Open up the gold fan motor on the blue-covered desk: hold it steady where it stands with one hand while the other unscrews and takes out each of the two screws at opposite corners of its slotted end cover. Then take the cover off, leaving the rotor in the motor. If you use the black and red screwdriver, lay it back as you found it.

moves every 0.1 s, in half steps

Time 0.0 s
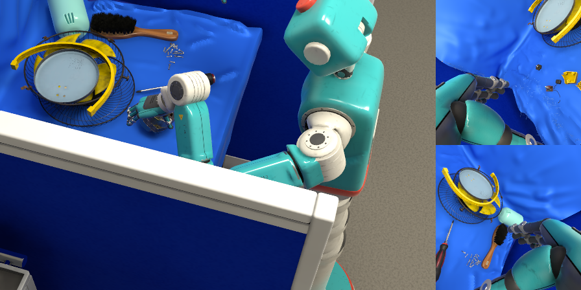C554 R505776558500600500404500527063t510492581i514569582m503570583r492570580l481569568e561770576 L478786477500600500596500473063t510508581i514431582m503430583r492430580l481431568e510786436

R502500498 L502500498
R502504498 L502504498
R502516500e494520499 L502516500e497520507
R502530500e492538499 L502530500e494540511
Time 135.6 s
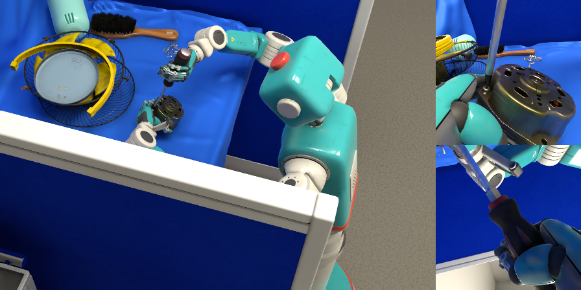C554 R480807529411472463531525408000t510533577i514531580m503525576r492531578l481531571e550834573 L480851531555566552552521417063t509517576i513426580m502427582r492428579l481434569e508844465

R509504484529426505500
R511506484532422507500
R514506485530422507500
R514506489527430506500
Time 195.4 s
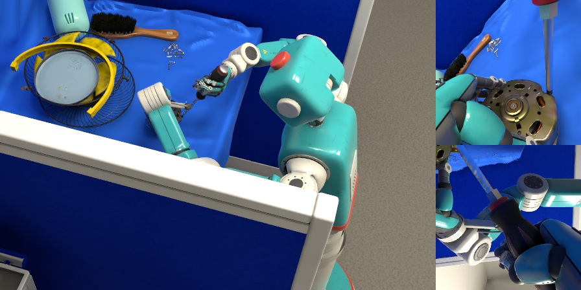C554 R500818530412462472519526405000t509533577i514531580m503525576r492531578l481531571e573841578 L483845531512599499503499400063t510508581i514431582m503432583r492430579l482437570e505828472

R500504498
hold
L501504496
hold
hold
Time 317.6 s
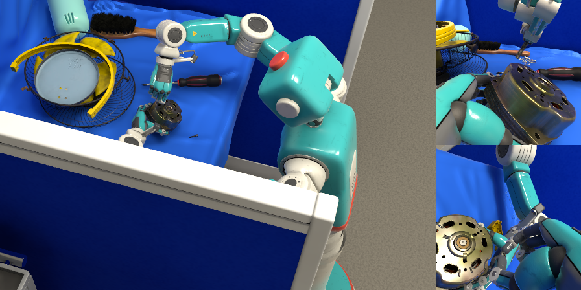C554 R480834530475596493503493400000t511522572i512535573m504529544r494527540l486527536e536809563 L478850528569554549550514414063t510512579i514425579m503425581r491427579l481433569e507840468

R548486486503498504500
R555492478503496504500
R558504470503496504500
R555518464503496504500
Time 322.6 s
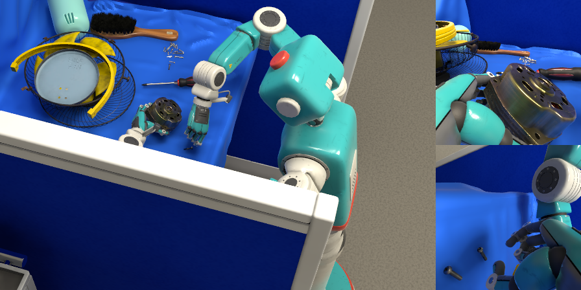C554 R500849516464593496509500400010t511517572i511545573m504529549r494527543l486526539e545812572 L478850528569554549550514414063t510512579i514425579m503425581r491427579l481433569e507839468

R502442536499502508500
R493450542498502511500
R481460544498502511500
R473474541497502509500
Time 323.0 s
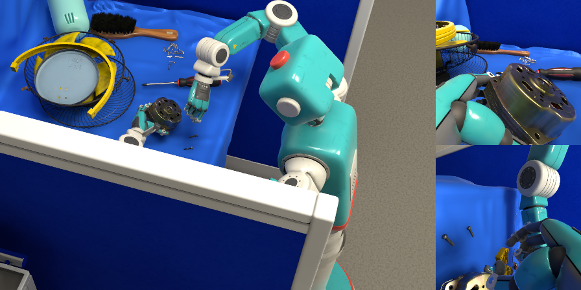C554 R498839524458591495508499400010t511517572i511545573m504529549r494527543l486526539e551810575 L478850528569554549550514414063t510512579i514425579m503425581r491427579l481433569e507839468

R465490534499502508500
R462502527499502508500
R463508519499502506500
R473508511
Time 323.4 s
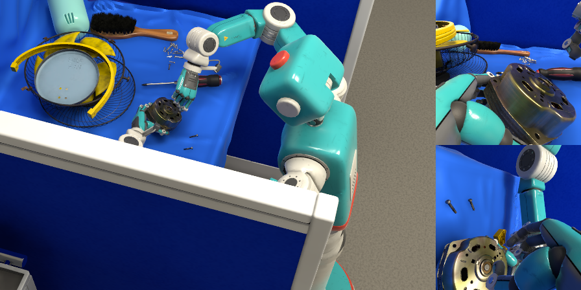C554 R489838531453588495507498400010t511517572i511545573m504529549r494527543l486526539e549812574 L478850528569554549550514414063t510512579i514425579m503425581r491427579l481433569e507839468

R489504504
hold
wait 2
Rt500499501i500502501m500500501
Rt500492507i499512504m499502508r500499504l501499501
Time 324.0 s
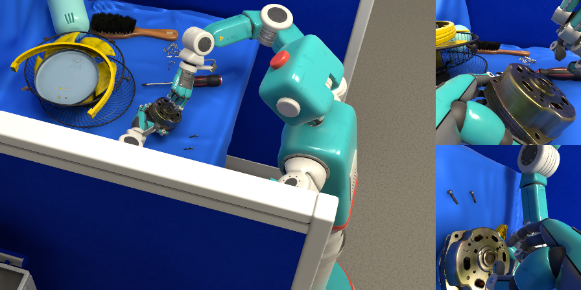C554 R488839532453588495507498400011t511517572i511545573m504529549r494527543l486526539e548812574 L478850528569554549550514414063t510512579i514425579m503425581r491427579l481433569e507839468

Rt500479509i500527503m498518523r499505519l500500511
Rt500467502i502535498m498544525r497532532l498513527
Rt499467491i504530493m499554513r498552525l495542525
Rt499478489m500540501r499552508l493556504
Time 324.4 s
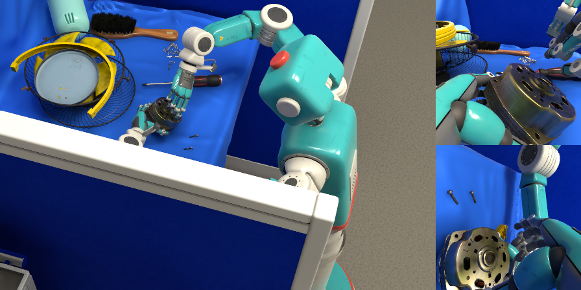C554 R488839532453588495507498400063t511491580i511576576m502555576r493541571l485530559e548812574 L478850528569554549550514414063t510512579i514425579m503425581r491427579l481433569e507839468

Rt500489492m501520494l494544489
Rm500508496r501514494l498521486
Rr500507495l500506493
R499504496t500504504i500495504m500497504r500497502l502497503
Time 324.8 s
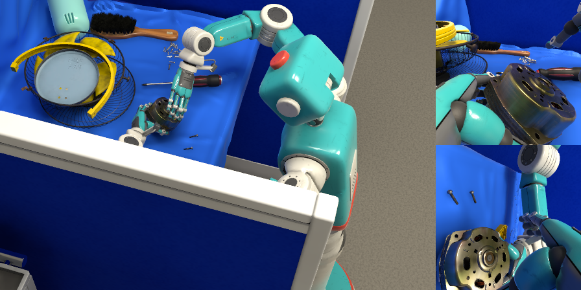C554 R488839532453588495507498400063t510475570i514587570m502587571r492585570l479583555e548812574 L478850528569554549550514414063t510512579i514425579m503425581r491427579l481433569e507839468

R495512493500500502500t500504504m500496504
R490518491i500495504m500495504r500495504
R489522494t500503502i500497502m500497502
R489522496l500501499
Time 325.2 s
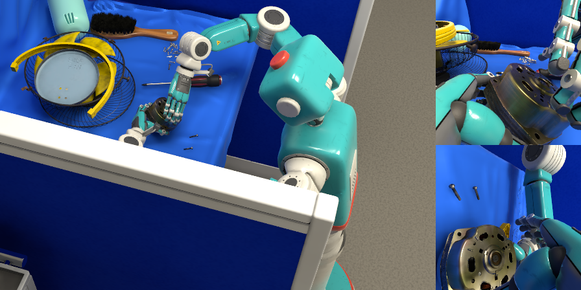C554 R486842531452588495507498400063t510479574i514582574m502582575r492581574l481577561e546814573 L478850528569554549550514414063t510512579i514425579m503425581r491427579l481433569e507839468

R491520495
R493516497t500503501i500496502m500497501
R498510498t500499499i500499500m500499500
R500504498t500504502i500498501m500498500
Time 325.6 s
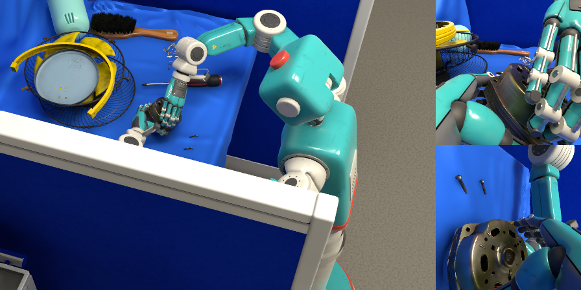C554 R484846531452588495507498400063t510482575i514579576m502580576r492581574l481577561e545816572 L478850528569554549550514414063t510512579i514425579m503425581r491427579l481433569e507839468

Rt500513506i500495502m500497501
Rt501523508i499489504m500494502
Rt500497499i500499502m500498503r500495503l500496504
Rt500491496i500501501m500498503
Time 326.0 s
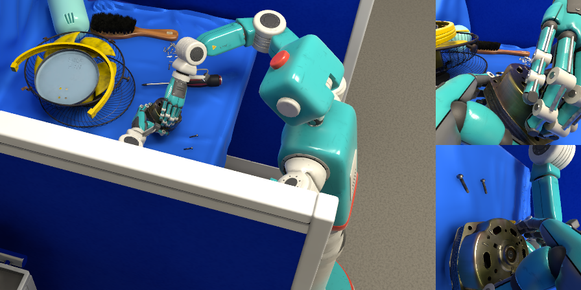C554 R483846531452588495507498400063t511491580i513572579m503575578r492580575l481577562e545816572 L478850528569554549550514414063t509512579i514425579m503425581r491427579l481433569e507839468

Ri501507497m500498502r500495503l500496503
Rm500495503r500495503l500492505
Rm500495503r500496503l500493505
Rm500496502r500495503l500495503
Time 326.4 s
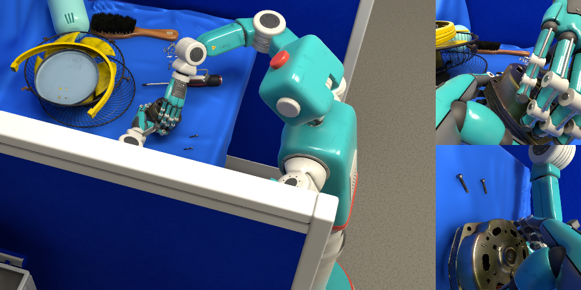C554 R483846531452588495507498400063t510481575i514579576m503572582r492573579l481567569e545816572 L478850528569554549550514414063t510512579i514425579m503425581r491427579l481433569e507839468

Rm500495501r500495501l500496502
Rm500495500r500494501
Rm500499500r500495500l500496502
Rt500510504i499496502m500498500r500501500l500505498
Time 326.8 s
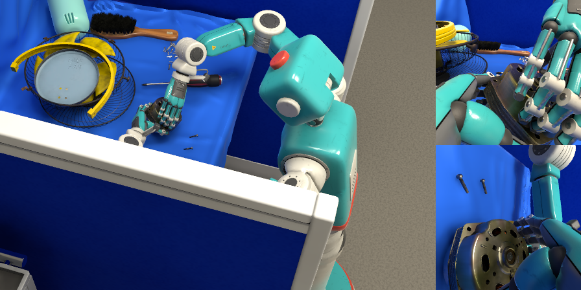C554 R483846530452588495507498400063t510481575i514579576m503569582r492567580l481562571e545816572 L478850528569554549550514414063t510512579i514425579m503425581r491427579l481433569e507839468

Rt500520507i499490504m500495501
Rt501528507i499486505m500491501r500501500
Rt501525504i500488504m500491501r500495501l500502499
Ri500491502m500488500
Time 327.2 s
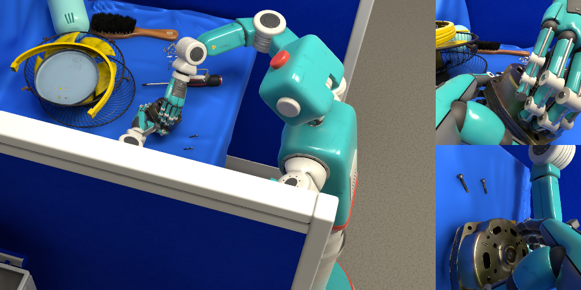C554 R483846531452588495507498400063t510493581i513569580m503569583r491569580l482567568e545816572 L478850528569554549550514414063t509512579i514425579m503425581r491427579l481433569e507839468

Rt500524501i501490503m500484499r500494501l500498501
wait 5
R503500495 Lt501496501i499504502
R503498495
R503496495
R505496495
R505496495
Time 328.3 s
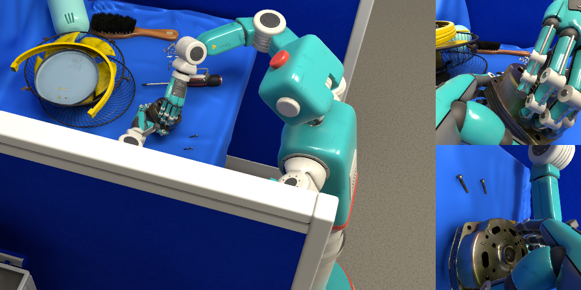C554 R484846531453588495507498400063t510493581i513570581m503569583r491569580l482565569e545816572 L478850528569554549550514414063t510512579i515425580m503425581r491427579l481433569e507839468

R505494495t500523501m499484500r501494501
R507492495
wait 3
Lt498488503i498507502m499505501r501504501
Lt499479504i497511503m499508501r501505502
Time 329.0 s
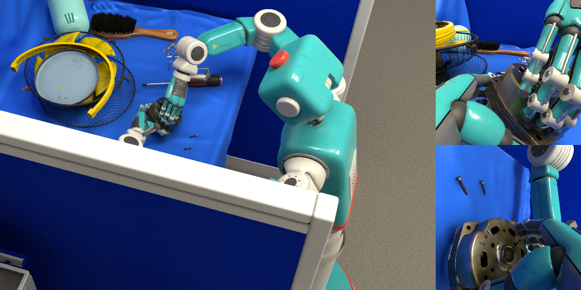C554 R484846531453588495507498400063t511492581i513569581m503568583r491568580l482565569e545815572 L478850528569554548549514414063t511512579i515427580m503426581r492428579l481433569e507839468

Rt498523501i501491502 Lt499476504i497512503m500509501
Lr501506502
Lr501507502
hold
Rt497522501r502494501 Lr501507502
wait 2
R504494497
R506492499
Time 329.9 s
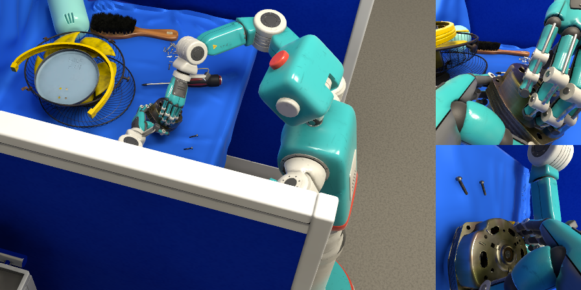C554 R484846531453588495507498400063t511492581i514569581m503568583r492568580l482565569e545815572 L478850528569554548549514414063t511512580i515427580m504426581r491428580l481433569e507839468

R506490497 Lr501508502
R506492497t496521501i501492502m499483500r501493501
R504494499
R504494499
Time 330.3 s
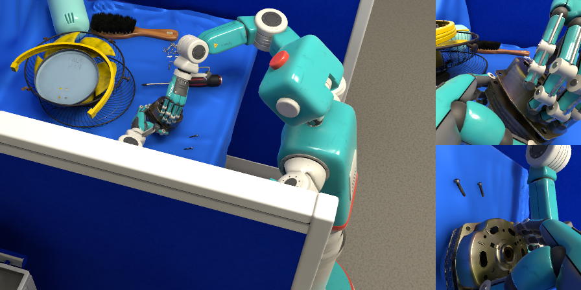C554 R484844531453588495507498400063t511493581i514570581m503569583r492568580l482565569e546815572 L478851528569554548550514414063t511511580i514426580m503426581r490428580l481433569e507839468

Lt498478502m500510501r503509502
hold
R504498497
Lt497478502
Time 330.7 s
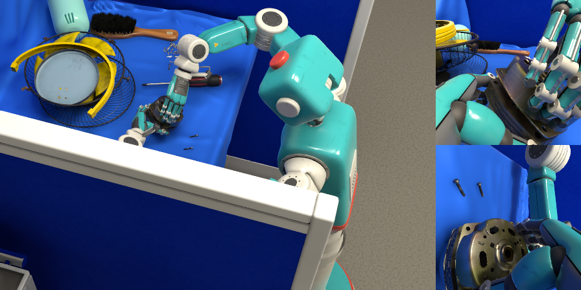C554 R485844531452588495507498400063t511493581i514570581m503568583r492568580l482565569e546815572 L478851528569554548550513414063t511511580i514426580m503426581r490428580l481433569e507839468

hold
R504496497
R506492499
R508490499t495520501r501492502 Lt497479502i499513503r503510502
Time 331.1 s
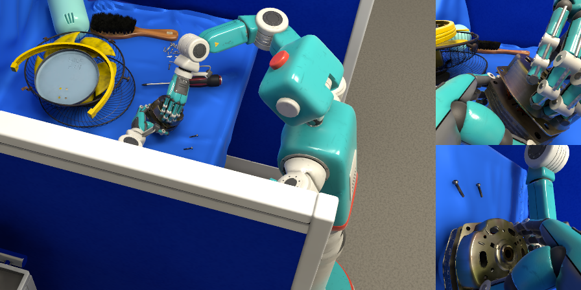C554 R485843531452588495507498400063t511493581i514570581m503569583r492568580l482565569e546815573 L478851528569554548550513414063t510511580i514426580m503425581r490428580l481433569e507839468

R510488498
R510488500
R508486501
R508486501
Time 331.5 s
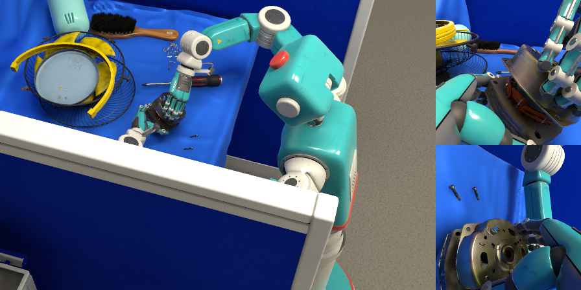C554 R486841531452588495507498400063t509493581i514570581m503569583r492569581l482565569e547814573 L478851528569554548550513414063t510511580i514426580m503425581r490428580l481433569e507839468

R510484498
R510484498t498520501r501492502 Lt496480503m500512502
R510486498
R510488500
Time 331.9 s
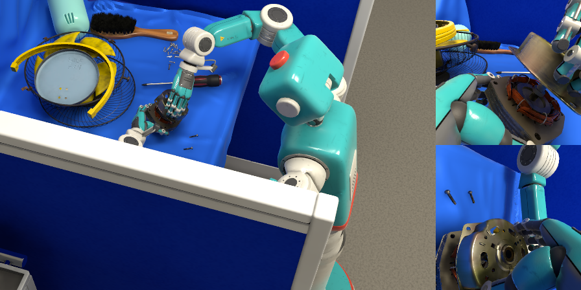C554 R488838531452588495507498400063t509493581i514570581m503569583r492569581l482565569e548812574 L478851528569554548550513414063t509512580i514427580m502426581r491428580l481433569e507839468

R508488501
hold
hold
Rt499519501i500492502m499482499
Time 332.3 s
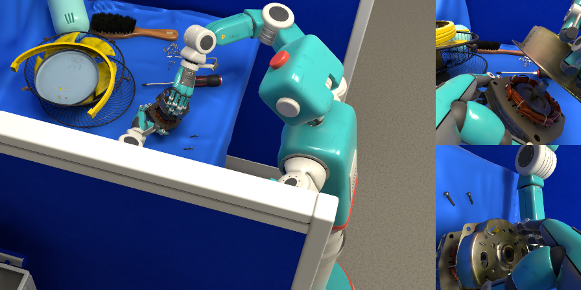C554 R488837532452588495507498400063t509493581i514570581m503569583r492569581l482565569e549812574 L478850528569554549550514414063t508512579i514427580m503426581r491428580l481433569e507839468

hold
Lt499482503i498510503m500509501r504509502
Lt499487502i498508502m500508501r503508502
Lt499490502i498506502m500507501
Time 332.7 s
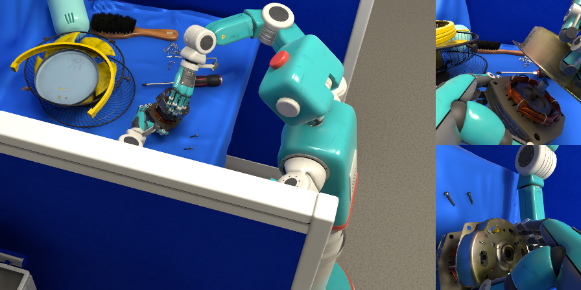C554 R488837532452588495507498400063t511493581i513570581m502569583r491569581l482565569e549812574 L478851528569554549550513414063t509511580i514426580m502426581r491428580l481433569e507839468

Lt500495501i498504501m500505501r502506501
Lt499498500i499503501m500504501r502505501
Lm500505501
hold
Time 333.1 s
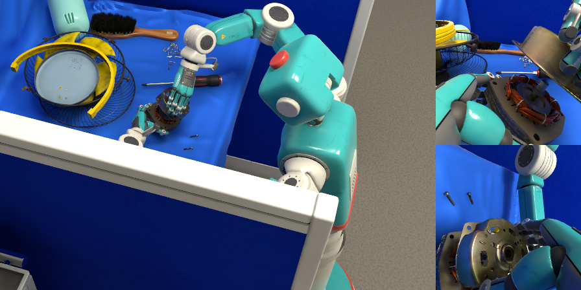C554 R488837532452588495507498400063t511493581i513570581m502569583r491569581l482565569e549812574 L478851528569554549550514414063t510512579i514426579m502425581r490428580l481433569e507839468

hold
Rt496519501m500481500r502492501
L507496495
L509496494
hold
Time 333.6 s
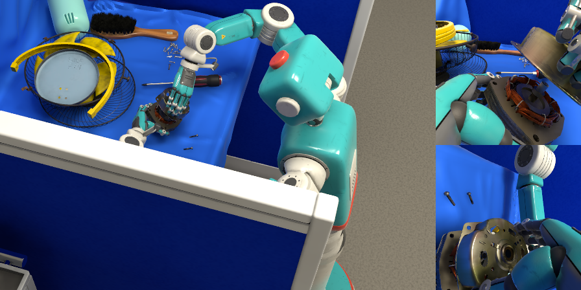C554 R488837532452588495507498400063t511493581i513570581m503569584r492569581l482565569e549812574 L478850528569554549550514414063t509512579i514426579m502425581r490428580l481433569e507840468

hold
hold
R508496499502502498500 Lt500499501i499502501m500503501r501502501
R513494502501502494500 Lt501500500i500501500m500501500r500501500
R517492507500500490500 Lt500502499i500498499m500498499r500498499l500498498
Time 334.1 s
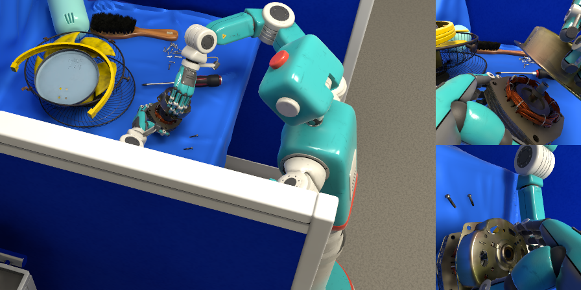C554 R490837532454589496506498400063t511493581i513570581m503569584r492569581l482565569e549811574 L478850528569554549550514414063t509514579i514426579m502425581r490427580l481433569e507840467

R520494511502500487500t495520501i502492502m500481499 Lt500503498i500495497m500496497r500496497l500497498
R524496512502500486500 Lt501507495i500489492m500489492r501486490l499489492
R529498513503500481500 Lt499510491i500489491m500488491r502486489l499487490
R533502515503500479500 Lt501508493i500492494r502491493l499490491
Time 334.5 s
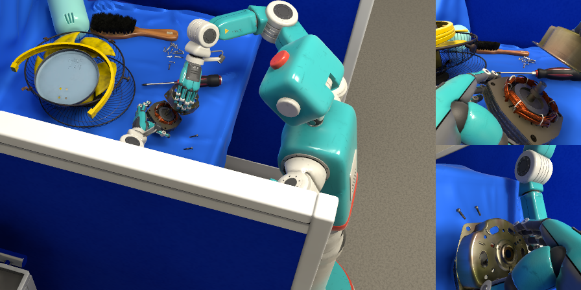C554 R495836535464593497506499400063t510493581i514570581m503569583r492569581l482565569e551811575 L479850528569554549550514414063t509521574i514416573m502415574r491416572l480423562e507840467

R535508516503500479500 L503496495m501497497r501496496
R536516518503500479500 L503492491l499497496
R535522516503500479500 L500486488r500499499l499497496
R531528515502500477500 L499480482
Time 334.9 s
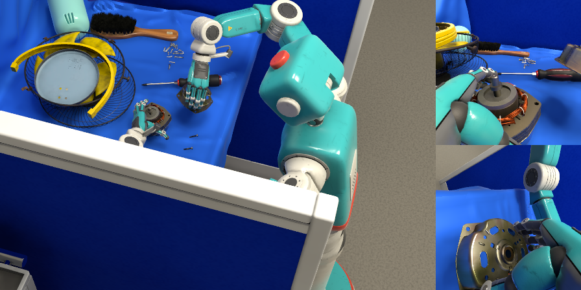C554 R502840539479598498506500400063t509493581i514570581m503569583r492569581l482565569e554812577 L478849527569554549550514414063t510525570i514412570m503412571r492412568l480419556e507839467

R526532512502498477500t498519501i500492502r501491502 L498474476l500499499
R522538508503498479500 L499468470l500499499
R517540507503500483500 L502466461
R513540504504500485500 L504464453
